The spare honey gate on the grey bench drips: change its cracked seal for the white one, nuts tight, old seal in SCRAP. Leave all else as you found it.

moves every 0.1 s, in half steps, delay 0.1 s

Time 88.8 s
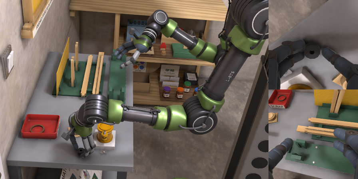C535 R502686569426564481475500597069t500456646i512543646m488542647e618682584 L470727475500600500423500564029t500524645i512478646m488478646e569678474

Lt500498501i500503501m500503501
Lt500496500i500504500m500504500
Lt500496499i500504499m500504499
Lt500490496i500508497m500508497
Lt500485493i500512495m500512495
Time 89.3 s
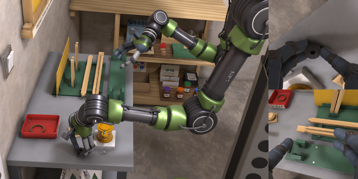C535 R502686570426564481475500597069t500456646i512543646m488542647e618682584 L470727475500600500423500564020t500519645i512483647m488483647e569678474

hold
L503494501t500486495i500512496m500512496
L503480501
L503460501
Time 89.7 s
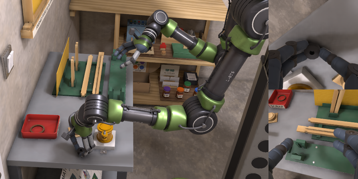C535 R502686569426564481475500597069t500456646i512543646m488542647e618682584 L470726475500600500423500564017t500517644i512483646m488483646e569678474

L506434501500496500500
L512412504500490500500
L528394510500482500500
L551386520500474500500
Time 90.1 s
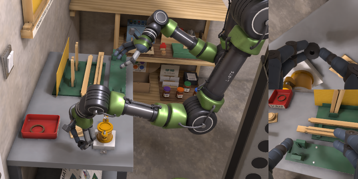C535 R502686569426564481475500597069t500456646i512543646m488542647e618682584 L471716475500600500422500562017t500517644i512483646m488483646e569678474

L576402530500474500500
L598436537500482500500
L595476537
L572508527
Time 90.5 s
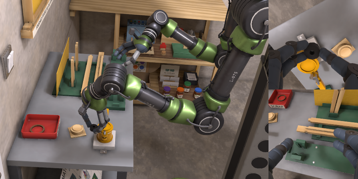C535 R502686570426564481475500597069t500456646i512543646m488542647e618682584 L483701480499600500414499552017t500517644i512483646m488483646e576680475

L543522515501498497500
hold
L506510501
hold
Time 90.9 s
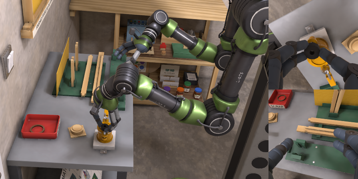C535 R502686570426564481475500597069t500456646i512543646m488542647e618682584 L490704483500600500414500551017t500517644i512483646m488483646e585681476

hold
hold
hold
hold
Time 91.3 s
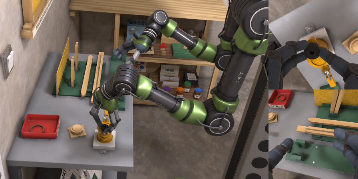C535 R502686570426564481475500597069t500456646i512543646m488542647e618682584 L490704483500600500414500551017t500517644i512483646m488483646e585681476

hold
L502502499
L502504499497500499500
L502508499
L502508499
